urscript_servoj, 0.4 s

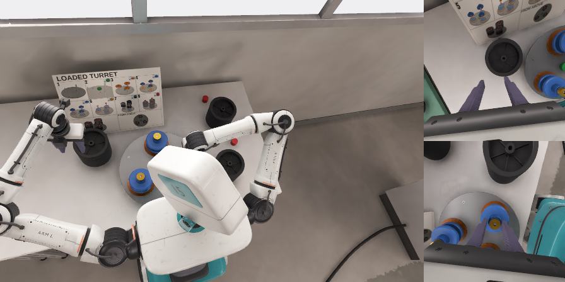R joints 121 27 -97 125 -63 81 5, 294 -65 149, 0 0 -100, -100 2 0, 41. L joints 122 61 -103 98 107 -103 25, 438 346 204, 0 0 -100, -20 -98 -1, 57. Torso joints 329. Base. Camera -26 146 1196, 35 -30 -89, -28 -94 20
servoj([2.1044, 0.4693, -1.6962, 2.1792, -1.1078, 1.4069, 0.0955]) # right
rq_move(172) # right
servoj([2.1278, 1.0716, -1.7906, 1.7097, 1.8639, -1.8019, 0.4390]) # left
rq_move(141) # left
set_torso([0.329])
set_base([0.000, 0.000, 0.0000])

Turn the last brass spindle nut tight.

servoj([1.9940, 0.4765, -1.5875, 2.1793, -1.1588, 1.5016, -0.7250]) # right
servoj([2.1300, 1.0713, -1.7896, 1.7080, 1.8654, -1.8047, 0.4386]) # left
set_torso([0.328])
